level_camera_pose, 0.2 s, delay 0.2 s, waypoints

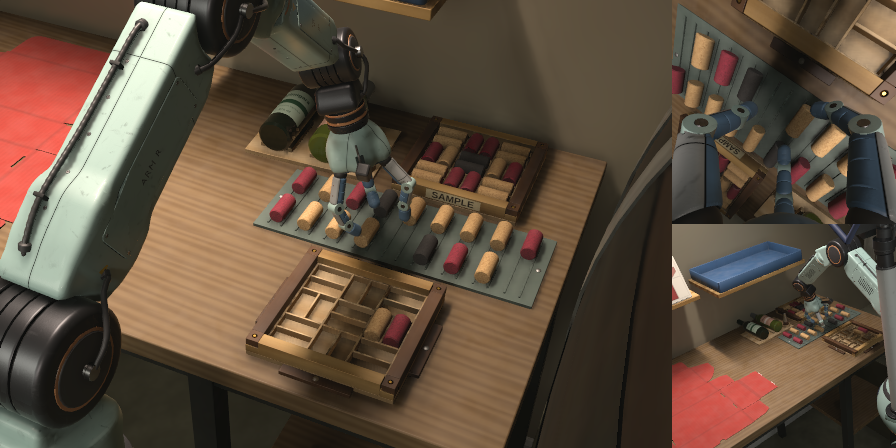R 86 854 1096, 31 94 -14, -86 34 37, 68, tips 0 -42 147, 36 21 146, -36 21 147. Base. Camera 915, 2 62 78, 100 -3 0
R522714524531594486414534537068t500500500i500500500m500500500 B500500500

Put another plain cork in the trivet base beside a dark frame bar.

R522716524531594486414534537066t500502500i498498500m502499500 B500501500
